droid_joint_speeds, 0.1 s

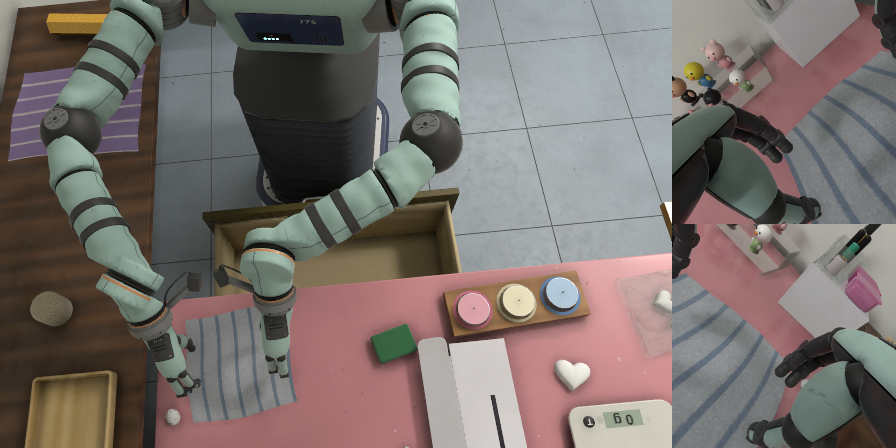R joints 98 44 -68 62 91 -62 46, 758 -113 461, 0 11 -99, 96 27 3, 45, tips 12 11 105, 18 68 105, 4 68 105. L joints 114 33 -90 68 86 -78 109, 721 23 463, 5 -9 -99, -96 -27 -3, 45, tips 12 -11 104, 18 -68 105, 4 -68 105. Torso joints 100. Base. Camera 850 174 1364, -37 -7 -93, -9 100 -4

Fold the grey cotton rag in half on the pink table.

[-0.13, -0.04, -0.03, 0.00, -0.15, 0.16, 0.00, 0.44, 0.000, 0.000, 0.000, 0.000, 0.000, 0.000, 0.000, 0.000, 0.000, -0.13, -0.03, -0.05, 0.03, -0.18, 0.11, 0.09, 0.44, 0.000, 0.000, 0.000, 0.000, 0.000, 0.000, 0.000, 0.000, 0.000, 0.000, 0.000, 0.000, 0.00]
